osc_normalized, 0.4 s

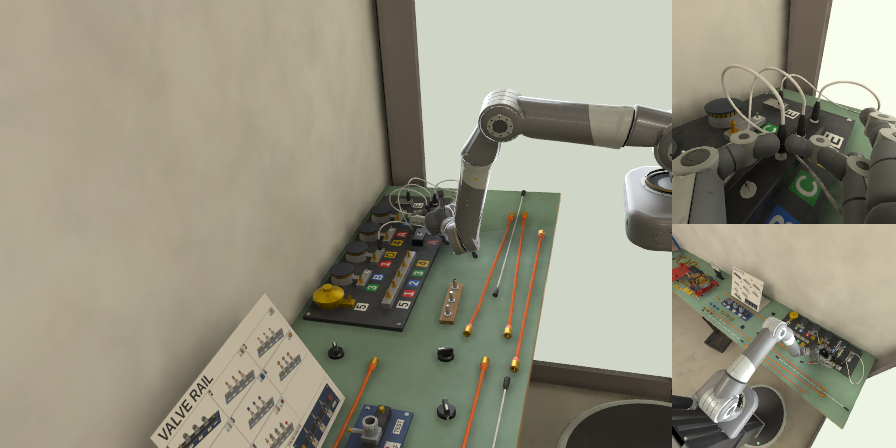R 705 -291 63, 53 -83 -15, -84 -54 0, 5, tips 0 -17 158, 30 96 176, 0 11 161, -30 94 177. Base. Camera 273 1548 1019, 33 -82 -46, -94 -32 -12

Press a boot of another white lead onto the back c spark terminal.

[-0.002, 0.006, -0.010, 0.000, 0.000, 0.000, 1.00, 0.000, 0.003, 0.000, 0.000, -0.006, 0.000, 0.000, -0.012, -0.006, 0.000, 0.001, -0.001, 0.000, 0.000, 0.000]
